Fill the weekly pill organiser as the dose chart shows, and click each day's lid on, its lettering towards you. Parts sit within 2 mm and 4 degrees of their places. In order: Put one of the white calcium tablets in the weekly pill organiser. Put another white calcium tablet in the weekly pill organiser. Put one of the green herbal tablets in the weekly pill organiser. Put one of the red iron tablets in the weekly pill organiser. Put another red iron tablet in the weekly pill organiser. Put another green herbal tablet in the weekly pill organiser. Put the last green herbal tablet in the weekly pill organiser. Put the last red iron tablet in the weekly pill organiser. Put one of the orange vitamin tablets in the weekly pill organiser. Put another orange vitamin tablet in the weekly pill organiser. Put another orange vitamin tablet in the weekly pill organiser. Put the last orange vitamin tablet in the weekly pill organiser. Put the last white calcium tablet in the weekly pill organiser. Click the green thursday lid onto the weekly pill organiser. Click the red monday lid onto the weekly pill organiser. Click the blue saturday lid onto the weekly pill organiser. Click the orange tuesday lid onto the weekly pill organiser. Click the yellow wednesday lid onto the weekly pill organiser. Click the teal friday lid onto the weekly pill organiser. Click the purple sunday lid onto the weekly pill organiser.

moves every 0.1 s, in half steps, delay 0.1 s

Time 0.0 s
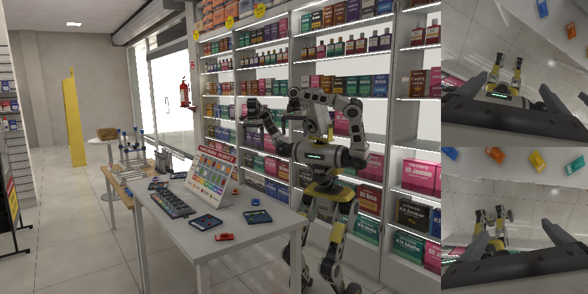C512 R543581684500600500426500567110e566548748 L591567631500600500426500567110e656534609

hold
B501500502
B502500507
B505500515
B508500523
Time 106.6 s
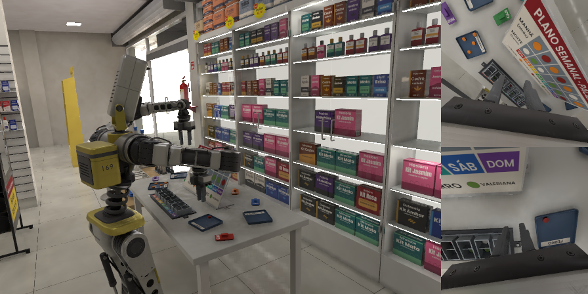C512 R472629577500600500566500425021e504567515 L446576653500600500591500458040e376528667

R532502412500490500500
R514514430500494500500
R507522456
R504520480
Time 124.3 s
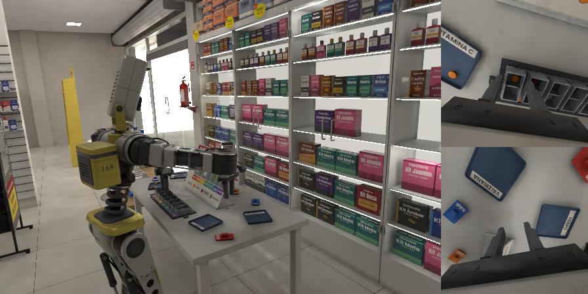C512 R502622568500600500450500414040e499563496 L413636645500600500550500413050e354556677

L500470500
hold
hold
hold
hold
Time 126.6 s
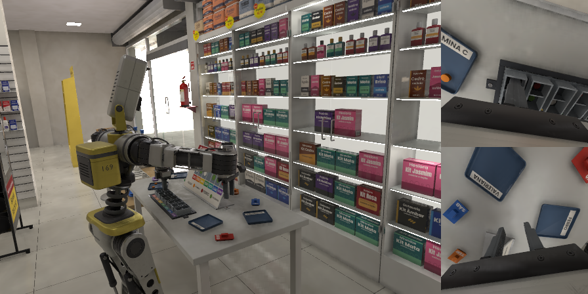C512 R502622568500600500450500414040e499563496 L413641645500600500550500413000e355559677

L502494504
L501474502
L500456500
L500450500e493470499
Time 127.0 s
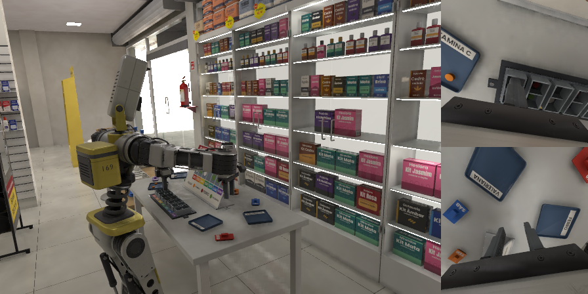C512 R502622568500600500450500414040e499563496 L414637645500600500550500413000e354558677

L500462500
hold
L498498501500500500540
hold
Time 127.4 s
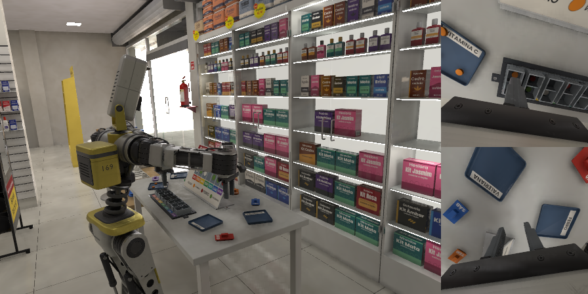C512 R502622568500600500450500414040e499563496 L414631645500600500550500413000e353554677

L500500500
hold
hold
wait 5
L483500520500500500488
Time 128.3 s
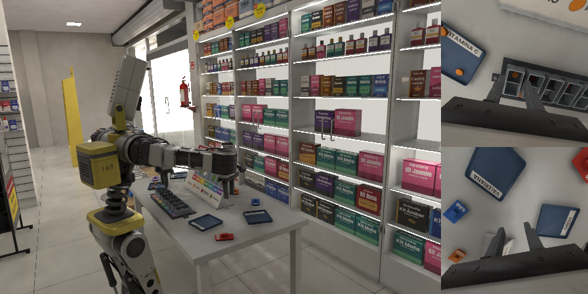C512 R502622568500600500450500414040e499563496 L413631645500600500550500413040e353554677

L463498543
L444498562
L434498574
L431498580
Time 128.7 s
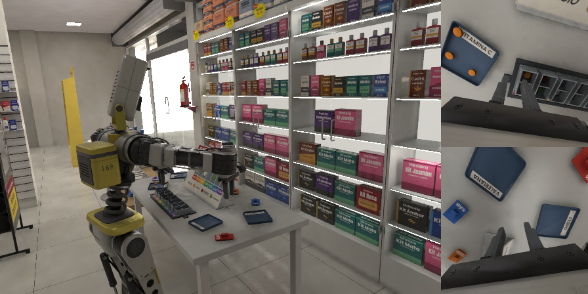C512 R502622568500600500450500414040e499563496 L407631653500600500550500413028e342554676

L434502578
L447508563
L463512541499500503500
L481514521
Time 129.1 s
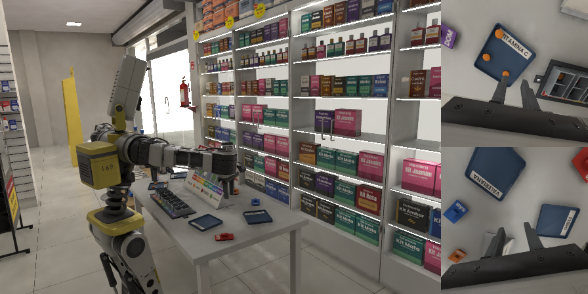C512 R502622568500600500450500414040e499563496 L393631669500600500550500413028e324555672

L495512507
L500508500
hold
hold
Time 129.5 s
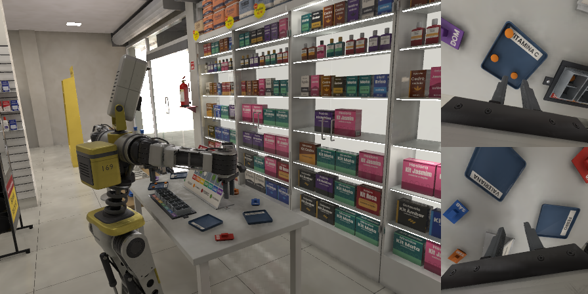C512 R502622568500600500450500414040e499563496 L391634672499600499550500413028e322556671

hold
hold
L500518500502500499497
L498536501e507504501
L498540501e507504505
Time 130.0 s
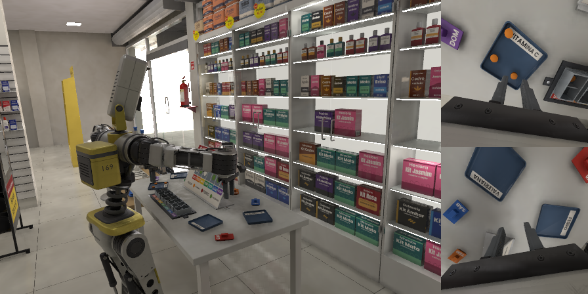C512 R502622568500600500450500414040e499563496 L391635672500600500550500413028e323557671

L501530502e506504504
L500518500e505506502
L500510500e504500503
hold
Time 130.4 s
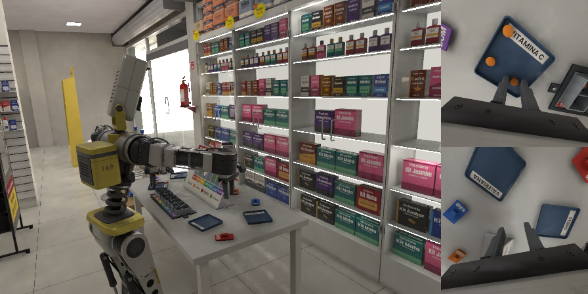C512 R502622568500600500450500414040e499563496 L391642672500600500550500413025e325558672

hold
L500500500
L500500500499500498497
hold
L500500500500500500497
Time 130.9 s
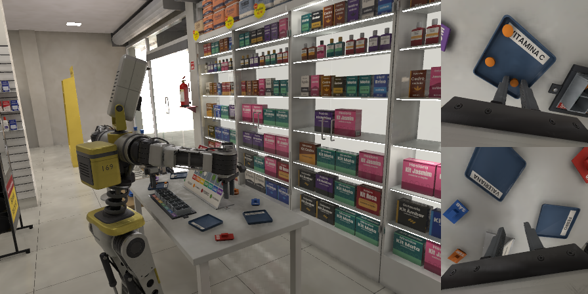C512 R502622568500600500450500414040e499563496 L391642672500600500550500413022e325558672

hold
L500500500500500500497
hold
L500500500500500500497
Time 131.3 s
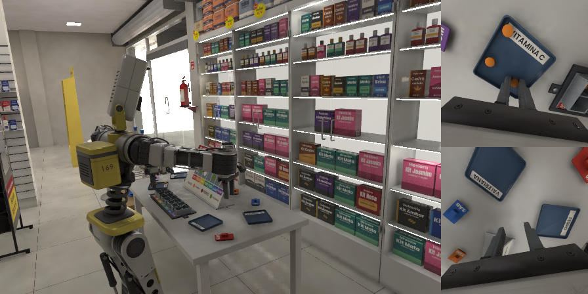C512 R502622568500600500450500414040e499563496 L391642672500600500550500413017e325558672

hold
hold
hold
L499476498
L504452494
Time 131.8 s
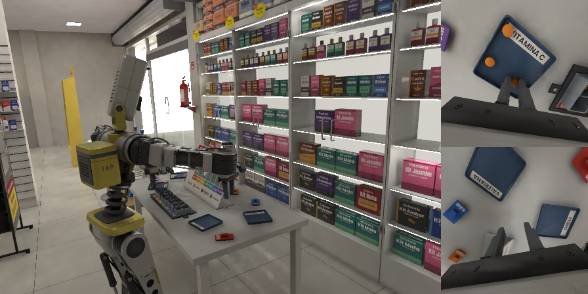C512 R502622568500600500450500414040e499563496 L390642672500600500550500413016e325558672

L521436471
L540436446
L558456424
L568480412e587480526
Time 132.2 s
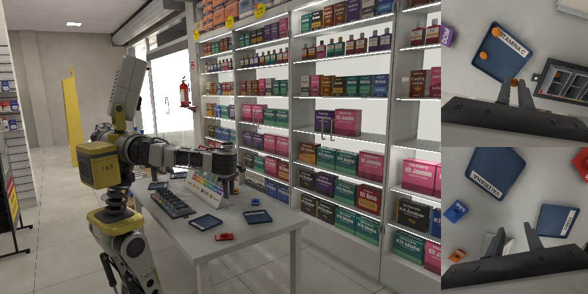C512 R502622568500600500450500414040e499563496 L396629664500600500550500413016e326555672

L571496406
L570500404
L569502402
L570502404
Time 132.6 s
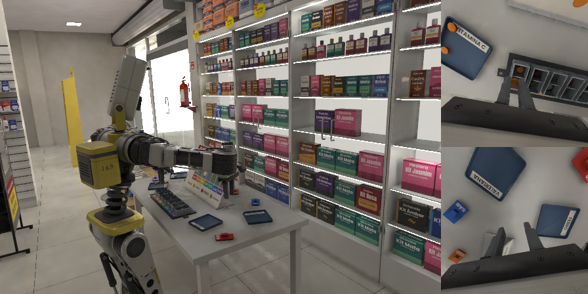C512 R502622568500600500450500414040e499563496 L411628644500600500550500413016e348552677

L569512409
L561522417e611514475
Re501496502 L540530446e575514480
L519530475
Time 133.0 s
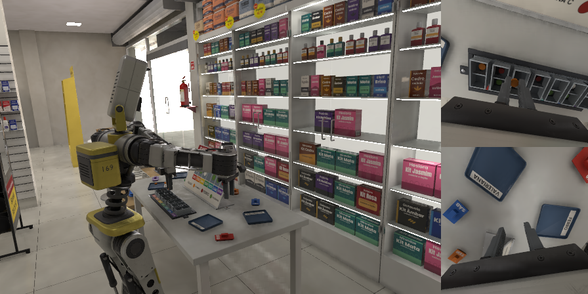C512 R502622568500600500450500414040e499563496 L425631625500600500550501413016e374554674

L505524493
L500518500
hold
hold
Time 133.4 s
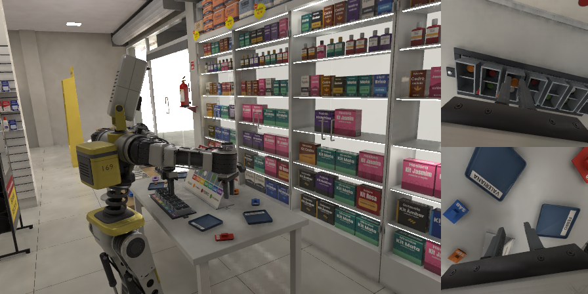C512 R502622568500600500450500414040e499562496 L426636623500600500550500413016e379557672

hold
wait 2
L500502500
L497504499
hold
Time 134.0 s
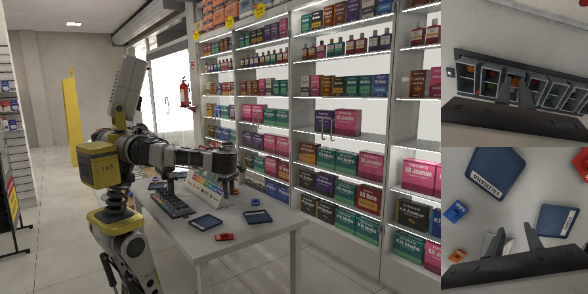C512 R502622568500600500450500414040e499562496 L426636624500600500550500413016e378557672

L500500500500500500534
hold
L500500500
hold
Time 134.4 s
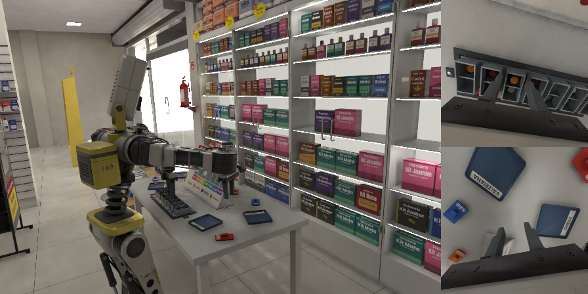C512 R502622568500600500450500414040e499562496 L426636623500600500550500413050e378558672

L500496500
L500478500
L500462500
L500472500
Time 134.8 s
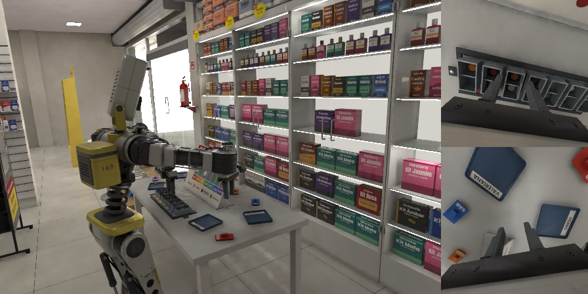C512 R502622568500600500450500414040e499562496 L426633623500600500550500413050e378557672

hold
L500500500
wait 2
L488498522500494500478
L474498547500486500500
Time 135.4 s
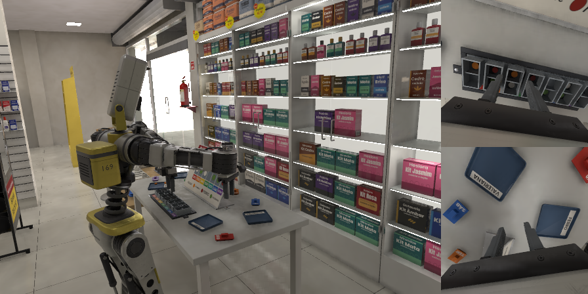C512 R502622568500600500450500414040e499562496 L426631623500600500550500413050e377555673

L458498573500472500500
L449498591500458500500
L444496602500448500500
L442494603500442500500
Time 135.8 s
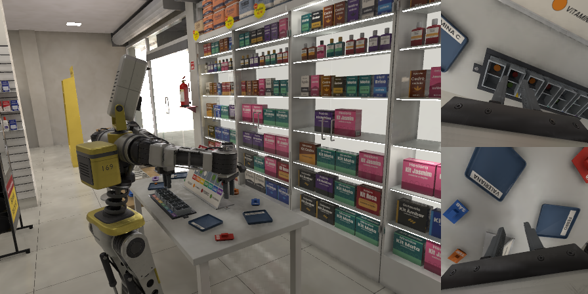C512 R502622568500600500450500414040e499562496 L418630638500600500566500425028e361554677

L440494604500438500500e400496492
L441496606501436502500e409494488
L441496606501438502500
L443498605500444500500
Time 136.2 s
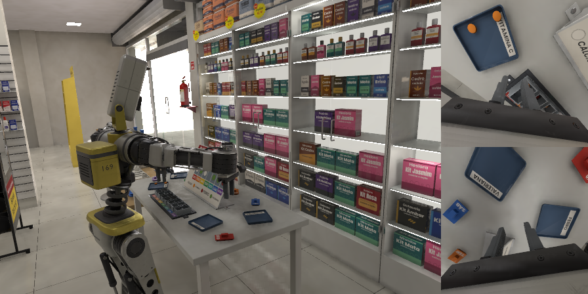C512 R502622568500600500450500414040e499562496 L406629660500600500592500461028e338554676

L444502602500452500500
L447508594501462502500
L462516566501478502500
L480522537
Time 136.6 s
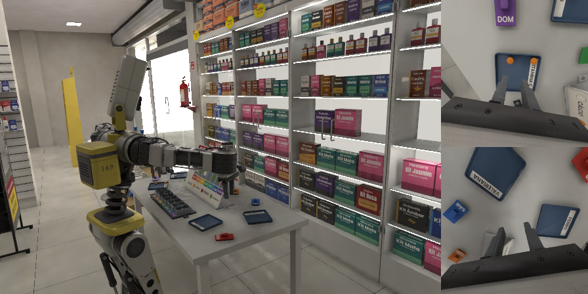C512 R502622568500600500450500414040e499562496 L394630682500600499600500497028e325555672

L494520514
L498514505
L500506500
hold
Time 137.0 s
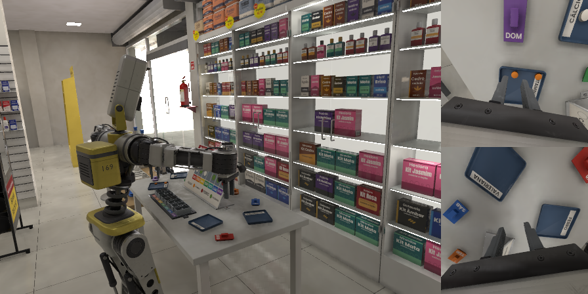C512 R502622568500600500450500414040e499562496 L391634687500600500600500500028e324557672

hold
hold
hold
L502520499502490499500
L503538501502484499500
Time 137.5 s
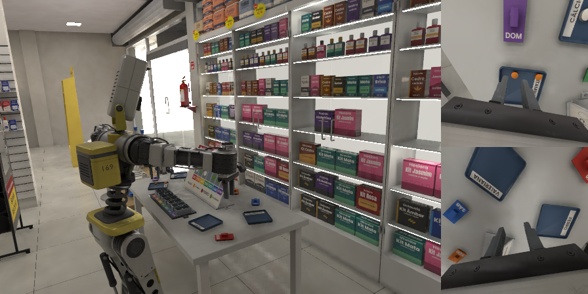C512 R502622568500600500450500414040e499562496 L391634687500600500600500500028e324557672

L501538502500488500500
L498528501
L500518500e504498503
L500512500e505498502
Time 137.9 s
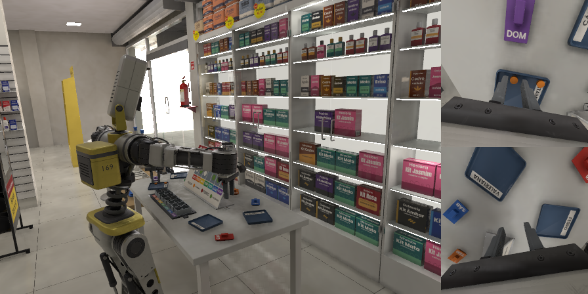C512 R502622568500600500450500414040e499562496 L391641687500600500600500508028e326559673

Le503500501
hold
hold
L500500500500500500497
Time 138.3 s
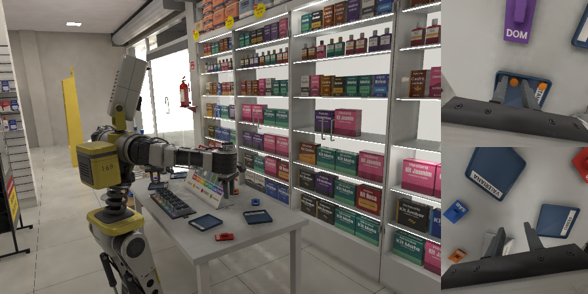C512 R502622568500600500450500414040e499562496 L391642687500600500600500508028e327558673

hold
L500500500500500500497
hold
L500500500500500500497
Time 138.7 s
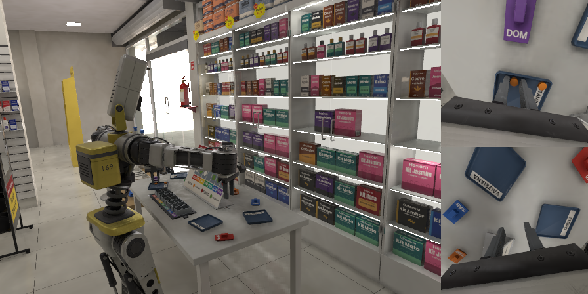C512 R502622568500600500450500414040e499562496 L391642687500600500600500508022e327558673

hold
L500500500500500500497
hold
L500500500500500500497
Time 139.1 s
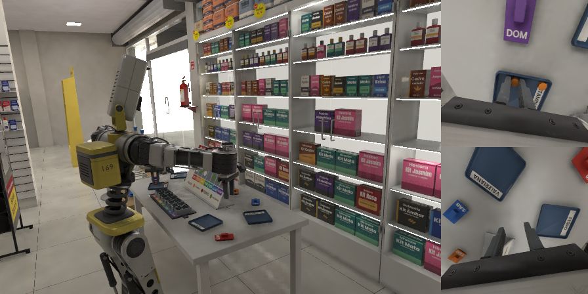C512 R502622568500600500450500414040e499562496 L391642687500600500600500508016e327558673

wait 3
L499472498
L503442492
L520426465500510500500
L538428434500520500500
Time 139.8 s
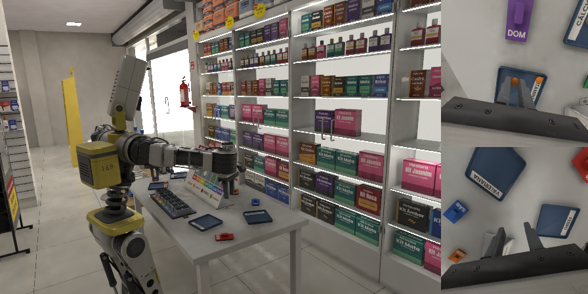C512 R502622568500600500450500414040e499562496 L392634686500600501600500507016e325557672

L553452406500532500500e538480512
L561480391500540500500e561482519
L565496384498546501500e582488521
L564500383498550501500e597490518
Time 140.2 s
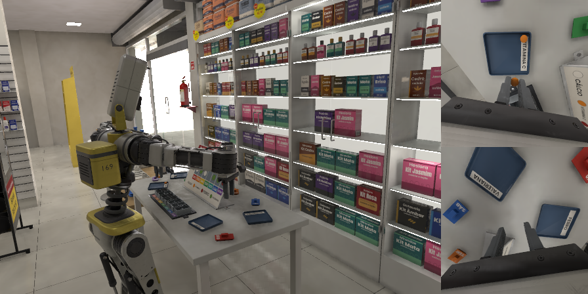C512 R502622568500600500450500414040e499562496 L403626665500600501598500482016e332553674

L564502383500552500500
L565502384499554498500
L565500384497554499500
L565500384500552500500
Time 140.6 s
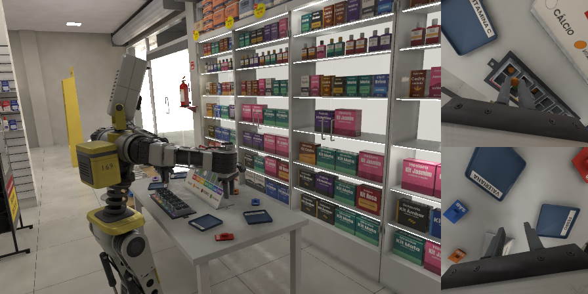C512 R502622568500600500450500414040e499562496 L417626640500600501584500445016e355552677

L564500383500550500500e635496466
L564502383500546500500
L564510387500540500500
L559522394497532499500
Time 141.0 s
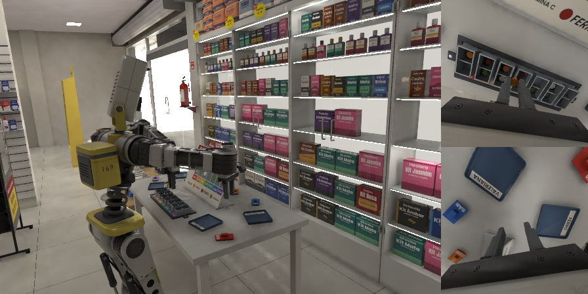C512 R502622568500600500450500414040e499563496 L431626615500600501559501419016e384552670

L539538427497518499500
L520544463
L506536490
L502520499
